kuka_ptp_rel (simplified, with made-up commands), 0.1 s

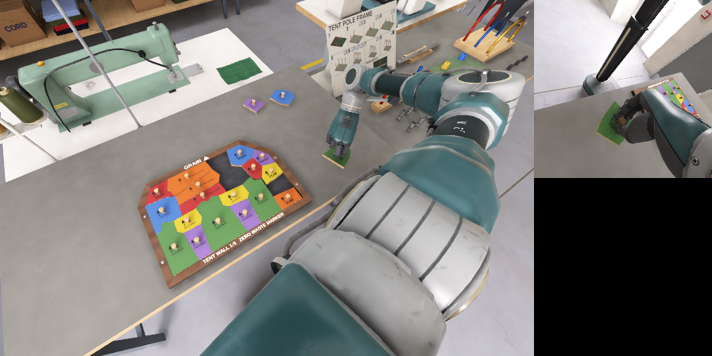R joints -5 81 -22 65 116 -91 -144, 267 -550 77, 0 -1 -100, -41 91 -1, 3, tips 15 38 124, 25 57 126, 6 55 125, -10 41 57, -21 41 52. Torso joints 810. Base. Head -44 59. Camera 99 -54 695, 37 -35 -86, -70 -72 0

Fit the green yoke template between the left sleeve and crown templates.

PTP_REL {A1 -0.34, A2 0.16, A3 0.38, A4 2.61, A5 2.58, A6 4.00, A7 6.94}
GRIP(0.0)
SET_ring({ring_x -1.0, ring_y 0.7, ring_z -0.3})
